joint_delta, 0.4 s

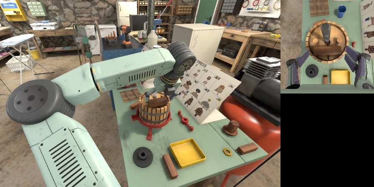R joints -74 112 70 116 86 95 -82, 689 127 219, 32 26 -91, 60 -80 -2, 103. Torso joints 597. Base. Camera 237 33 563, 75 31 -58, 38 -92 0

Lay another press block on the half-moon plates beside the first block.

R505499490533453530610500 B500500500
